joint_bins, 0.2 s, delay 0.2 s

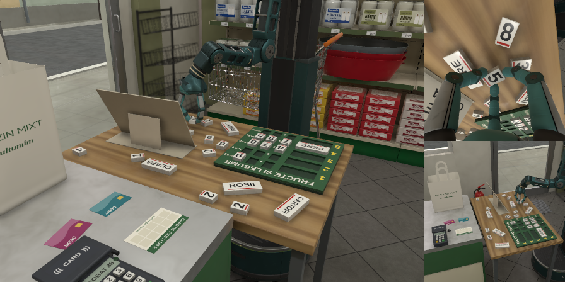R joints 7 0 102 -22 -71 -135, 435 -70 44, 4 8 -100, -66 75 3, 32, tips 0 -24 153, 23 13 153, -20 12 152. Torso joints 811. Base. Camera 1302 751 500, -69 -59 -42, -65 76 0

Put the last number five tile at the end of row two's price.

130 127 134 141 107 184 31 128 128 128 128 128 128 128 128 128 128 128 128 128
